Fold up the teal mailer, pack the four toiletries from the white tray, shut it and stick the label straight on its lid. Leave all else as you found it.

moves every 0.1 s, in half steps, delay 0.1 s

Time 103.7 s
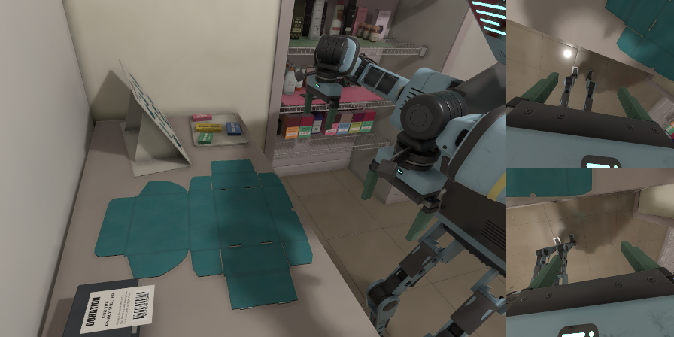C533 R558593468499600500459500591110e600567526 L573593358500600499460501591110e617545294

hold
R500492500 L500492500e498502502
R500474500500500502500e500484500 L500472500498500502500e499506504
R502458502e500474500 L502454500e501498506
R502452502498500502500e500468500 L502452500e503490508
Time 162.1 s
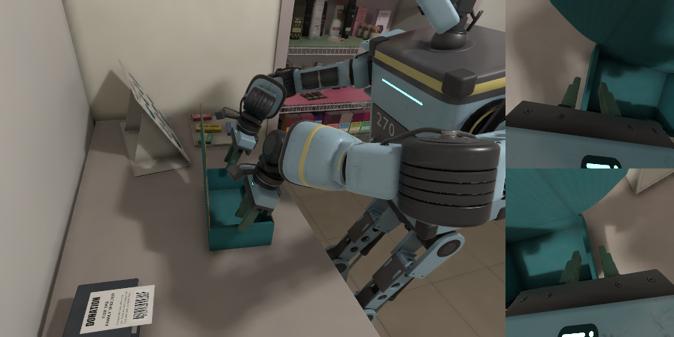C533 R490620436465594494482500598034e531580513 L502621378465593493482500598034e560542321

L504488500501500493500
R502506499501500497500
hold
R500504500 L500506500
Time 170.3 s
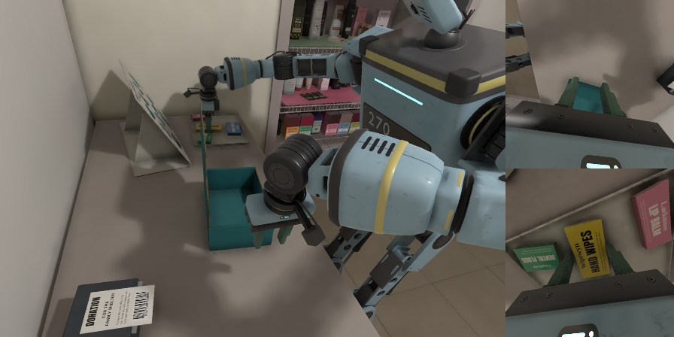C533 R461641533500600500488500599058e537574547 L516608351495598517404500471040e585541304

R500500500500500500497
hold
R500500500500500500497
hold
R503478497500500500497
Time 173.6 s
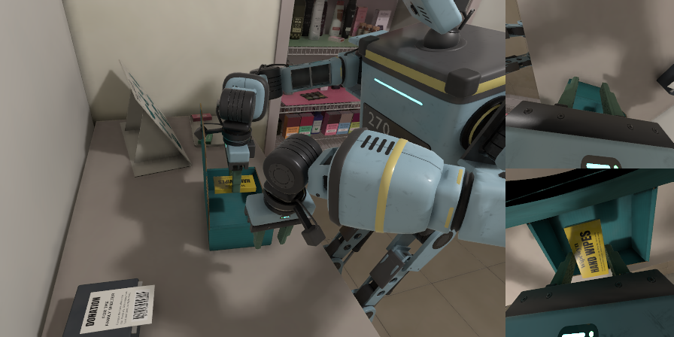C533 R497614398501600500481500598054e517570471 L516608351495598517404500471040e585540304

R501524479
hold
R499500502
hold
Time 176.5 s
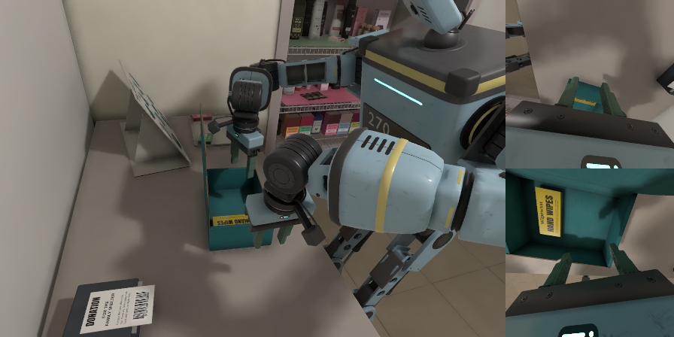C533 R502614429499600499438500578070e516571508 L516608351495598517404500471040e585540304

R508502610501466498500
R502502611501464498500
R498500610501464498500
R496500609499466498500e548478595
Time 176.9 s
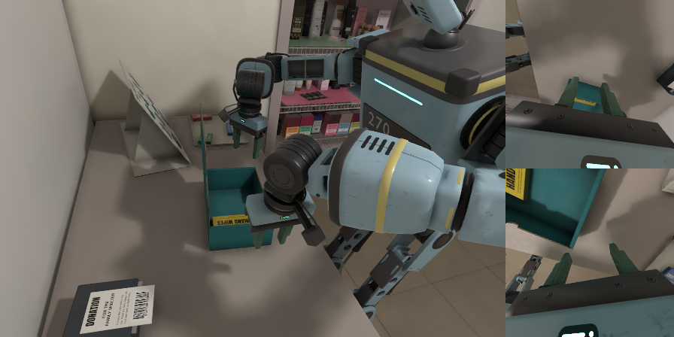C533 R503614450500600500421500561070e521570525 L516608351495598517404500471040e585540304

R494500609500466500500
R490500610500466500500
R490504610501464498500
R485508609501464498500
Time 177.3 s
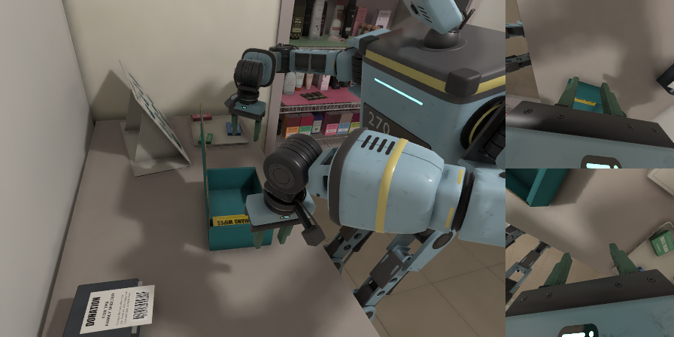C533 R501615477500600499406500535070e536565549 L516608351495598517404500471040e585540304

R481512608500464500500
R477516609500464500500
R474518606500464500500
R474520604500464500500
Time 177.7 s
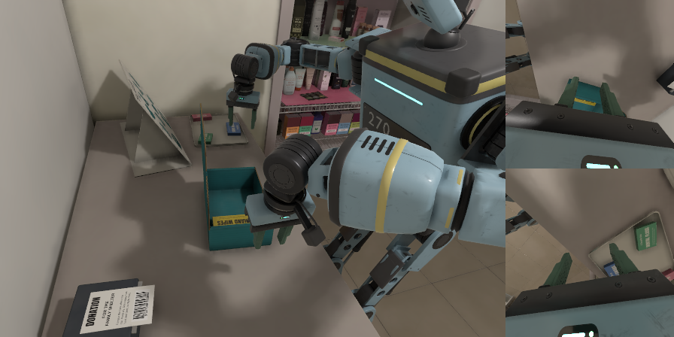C533 R497617498500600500401500512070e546562558 L516608351495598517404500471040e585540304

R474520604502466499500
R474520604502476499500
R473526602500484500500
R479548584
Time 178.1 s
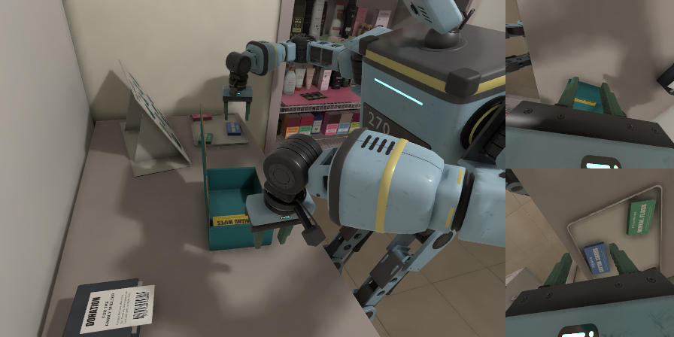C533 R491622521501600500401501488070e555560564 L516608351495598517404500471040e585540304

R484564564
R491544536502500501500
R496514509
hold
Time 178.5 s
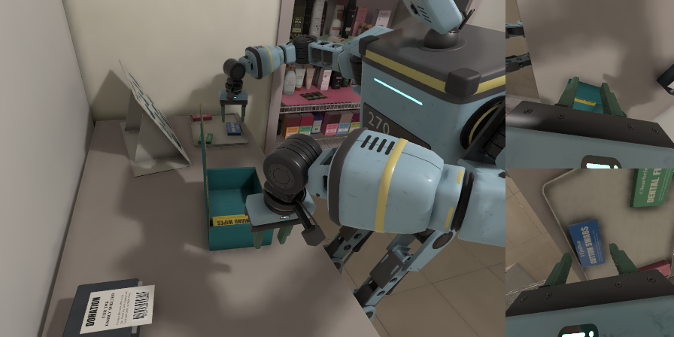C533 R487632536500600500401500485070e557561565 L516608351495598517404500471040e585540304

R501500498
hold
hold
hold
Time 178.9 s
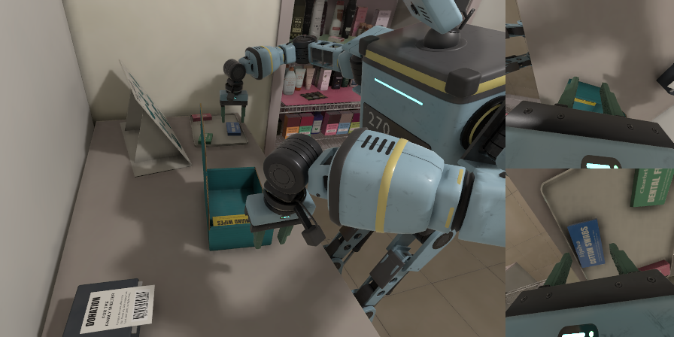C533 R487632536500600500401500485070e557561565 L516608351495598517404500471040e585540304

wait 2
R503516503500500500497
R508532506
R505536505
R502530501
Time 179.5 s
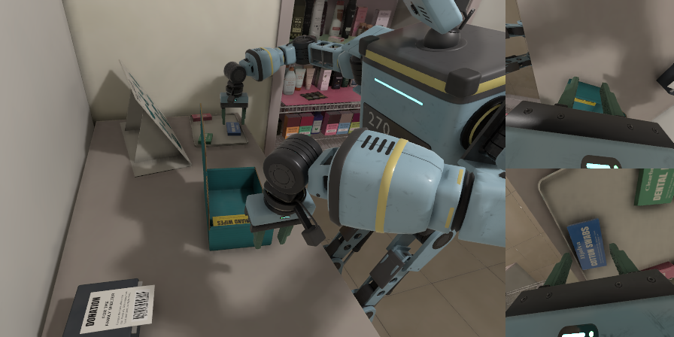C533 R488636536500600500401500485070e557561565 L516608351495598517404500471040e585540304

R500516500
R500504500500500500497
hold
R500500500500500500497
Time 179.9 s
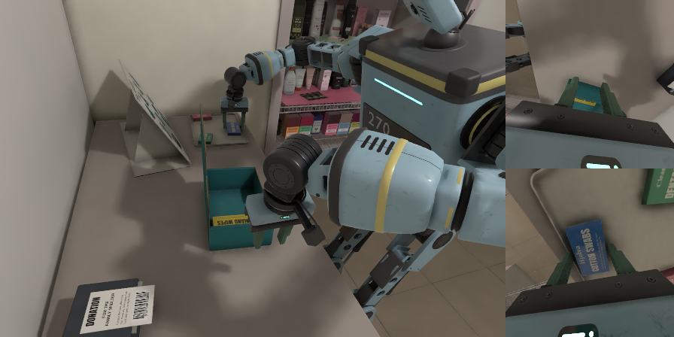C533 R488640536500600500401500485065e556562565 L516608351495598517404500471040e585540304

hold
R500500500500500500497
hold
R500500500500500500497
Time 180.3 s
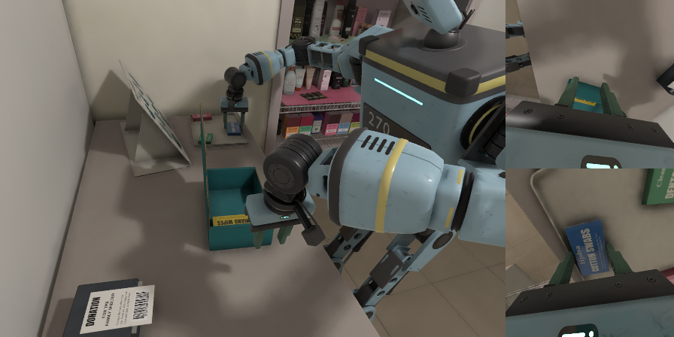C533 R488640536500600500401500485059e556562565 L516608351495598517404500471040e585540304

hold
R500500500500500500497
hold
R499494498500500500497
R499458490500502500500
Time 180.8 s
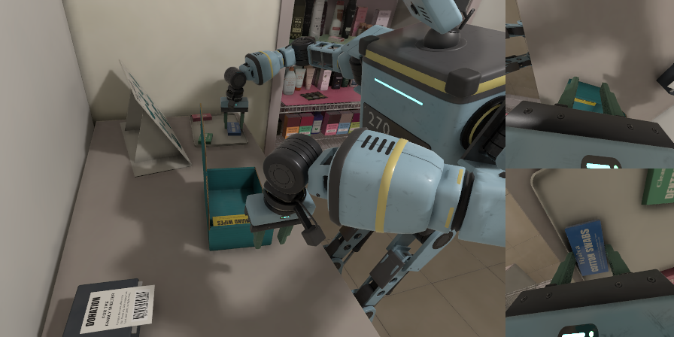C533 R488640536500600500401500485055e556562565 L516608351495598517404500471040e585540304

R500420477500506500500
R502422454500518500497
R503446433500530500500
R501468419500536500500e471504483
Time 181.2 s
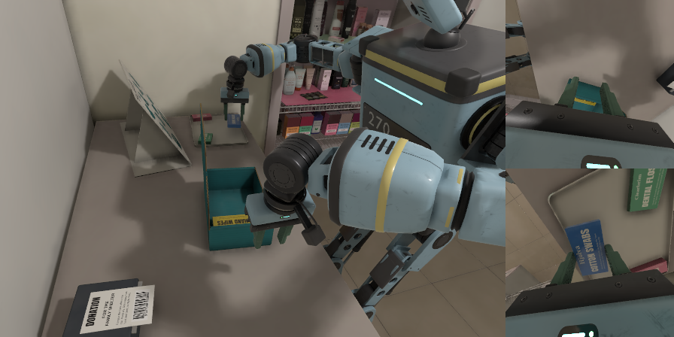C533 R488627531500600500400500492055e557560565 L516608351495598517404500471040e585540304

R499482411500536500500e463504479
R501488409500536500500
R503492410500538500500
R502490413499538502500
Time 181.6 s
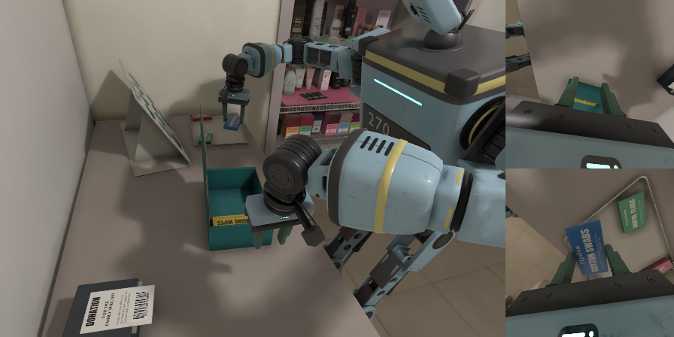C533 R489622512500600500402500519055e549561561 L516609351495598517404500471040e585541304

R502490413500536500500
R503490410500536500500
R503490410500536500500
R501490411498538501500
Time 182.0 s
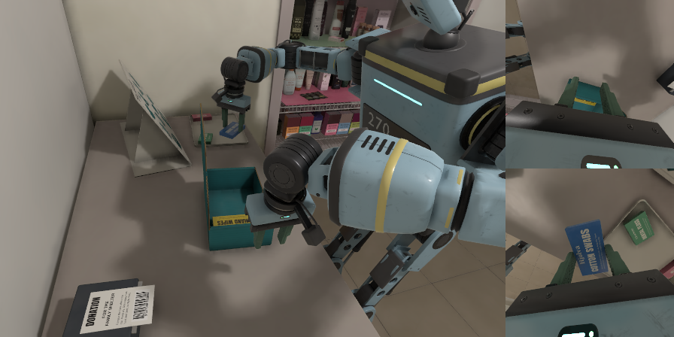C533 R490619493500600500411500546055e539565552 L516608351495598517404500471040e585540304

R501490411498538501500
R503490410500536500500e455506439
R503490408500536500500e456504435
R503490410501538502500e459506432
